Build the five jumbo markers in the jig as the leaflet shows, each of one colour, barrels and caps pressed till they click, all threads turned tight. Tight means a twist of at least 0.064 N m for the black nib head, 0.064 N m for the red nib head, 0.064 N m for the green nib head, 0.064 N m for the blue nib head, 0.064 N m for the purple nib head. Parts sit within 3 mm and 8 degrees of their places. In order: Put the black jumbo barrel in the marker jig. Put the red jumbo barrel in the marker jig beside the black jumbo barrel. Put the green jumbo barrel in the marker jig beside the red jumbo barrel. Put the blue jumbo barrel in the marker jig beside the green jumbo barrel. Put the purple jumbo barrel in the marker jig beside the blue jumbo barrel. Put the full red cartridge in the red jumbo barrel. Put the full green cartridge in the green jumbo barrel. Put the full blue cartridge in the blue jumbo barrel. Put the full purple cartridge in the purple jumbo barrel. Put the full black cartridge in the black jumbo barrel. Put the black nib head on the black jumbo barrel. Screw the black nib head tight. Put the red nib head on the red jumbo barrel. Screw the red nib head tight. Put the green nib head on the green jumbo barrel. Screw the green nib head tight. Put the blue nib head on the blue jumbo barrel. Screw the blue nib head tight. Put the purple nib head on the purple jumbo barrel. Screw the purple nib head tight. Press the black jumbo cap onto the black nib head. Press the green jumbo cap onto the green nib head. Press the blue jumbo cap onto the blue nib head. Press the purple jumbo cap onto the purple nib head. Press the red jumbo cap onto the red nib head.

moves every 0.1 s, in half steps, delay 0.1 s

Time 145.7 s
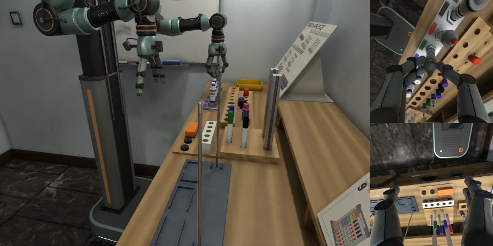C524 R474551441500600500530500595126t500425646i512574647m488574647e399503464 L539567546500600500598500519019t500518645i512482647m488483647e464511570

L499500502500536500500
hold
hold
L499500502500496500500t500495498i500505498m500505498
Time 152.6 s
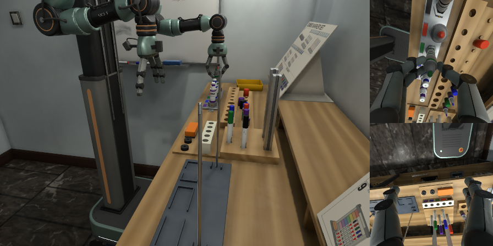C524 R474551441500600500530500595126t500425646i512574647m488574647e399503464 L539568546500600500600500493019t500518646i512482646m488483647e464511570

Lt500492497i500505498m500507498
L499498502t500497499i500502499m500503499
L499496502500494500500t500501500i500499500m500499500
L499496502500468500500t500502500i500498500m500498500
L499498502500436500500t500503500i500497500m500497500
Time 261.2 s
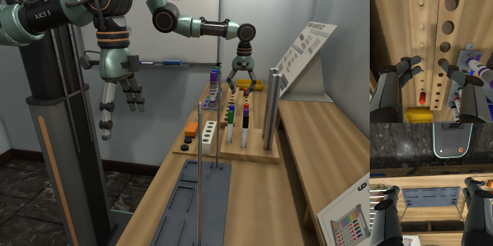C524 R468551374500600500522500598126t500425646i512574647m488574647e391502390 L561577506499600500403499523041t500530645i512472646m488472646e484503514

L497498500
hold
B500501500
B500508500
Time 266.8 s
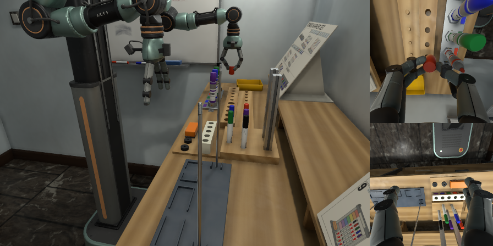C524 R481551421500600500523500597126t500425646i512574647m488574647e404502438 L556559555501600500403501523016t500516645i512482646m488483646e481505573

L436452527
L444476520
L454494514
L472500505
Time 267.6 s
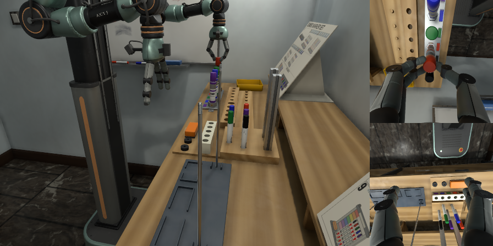C524 R481551421500600500523500597126t500425646i512574647m488574647e404503438 L542551560500600500403500523016t500515645i512482646m488483646e469497592

L499510502
L497522500
L497530500
L498530499
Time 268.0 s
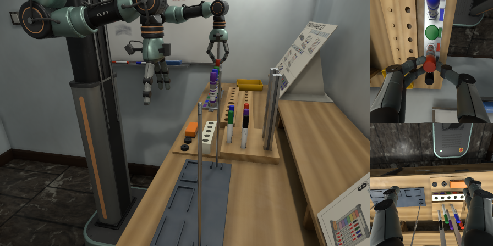C524 R481551421500600500523500597126t500425646i512574647m488574647e404503438 L542554561500600500403500523016t500515645i512482646m488483646e469498591

L497528500
L497526503
L499522502
L497518500
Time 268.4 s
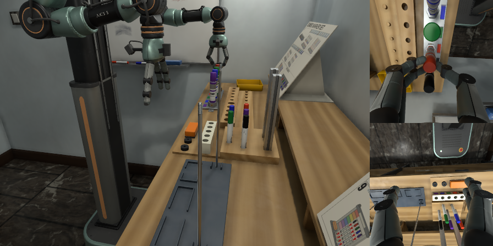C524 R481551421500600500523500597126t500425646i512574647m488574647e404502438 L542560561500600500403500523015t500515645i512482646m488484646e467500588

hold
hold
hold
L500508503t500490496i500508498m500507498
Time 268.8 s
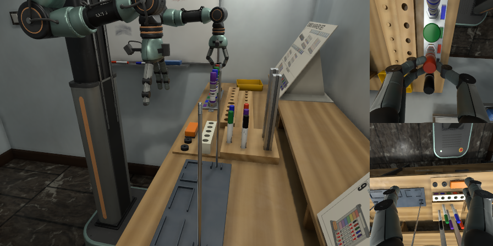C524 R481551421500600500523500597126t500425646i512574647m488574647e404502438 L542560561501600500403501523015t500515644i512483646m488484645e467500587

L497502503t500496499i500503500m500503500
L499500502t500501500i500499500m500499500
L498496499t500502500i500498500m500498500
L502478491t500503500i500497500m500497500
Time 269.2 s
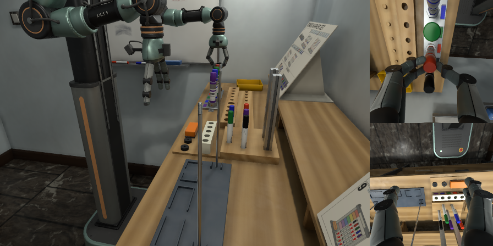C524 R481551421500600500523500597126t500425646i512574647m488574647e404503438 L542560561500600500403500523018t500517645i512481646m488482646e467500588

L507460477t500504500i500496500m500496500
L515462448t500514500i500488500m500486500
L524474418t500516500i500488500
L532480404t500512500
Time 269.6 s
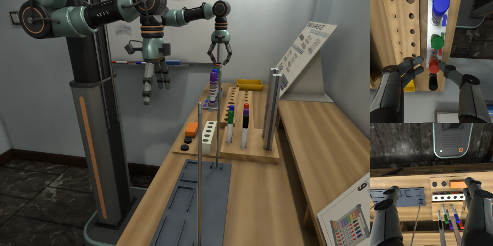C524 R481551422500600500523500597126t500425646i512574647m488574647e404503438 L545554554500600500403500522035t500526645i512474646m488474646e470503583

L531482401t500505500m500496500
L530482402
L532484404
L528486411
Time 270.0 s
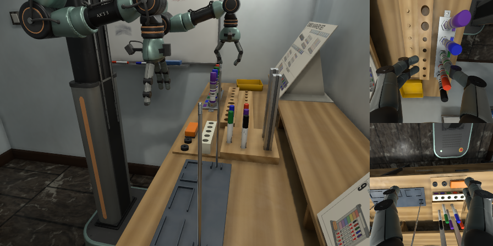C524 R481551421500600500523500597126t500425646i512574647m488574647e404503438 L552550532500600500403500522050t500534645i512467646m488468646e476510555

L522492424
L518500442
L512508461
L506508481
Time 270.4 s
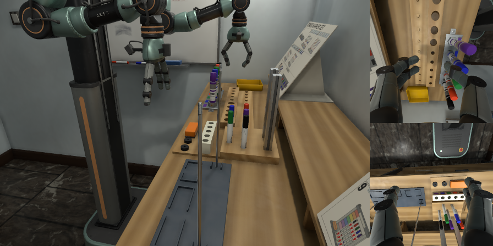C524 R481551421500600500523500597126t500425646i512574647m488574647e404503438 L557550517499600501403499522050t500534645i512467646m488468646e481508535

hold
hold
hold
hold
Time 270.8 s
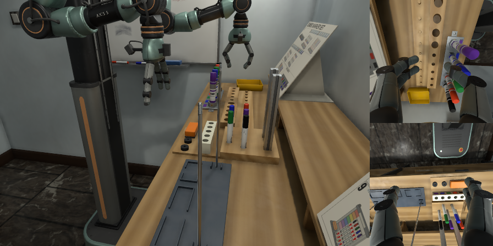C524 R481551421500600500523500597126t500425646i512574647m488574647e404502438 L558551516500600500403500522050t500534645i512467646m488468646e482508533

hold
hold
hold
hold
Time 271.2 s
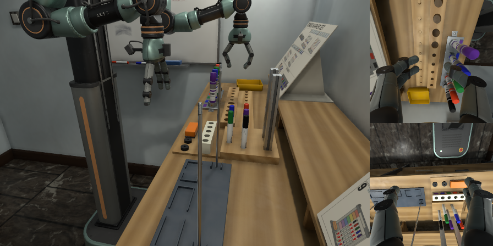C524 R481551421500600500523500597126t500425646i512574647m488574647e404503438 L558551516500600500403500522050t500534645i512467646m488468646e482508533

hold
hold
hold
hold
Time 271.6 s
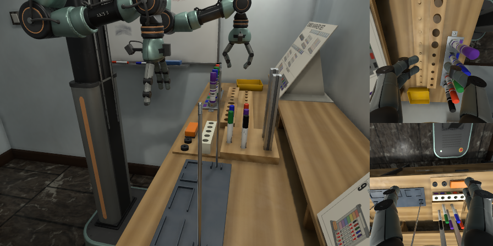C524 R481551421500600500523500597126t500425646i512574647m488574647e404502438 L558551516500600500403500522050t500534645i512467646m488468646e482508533

done
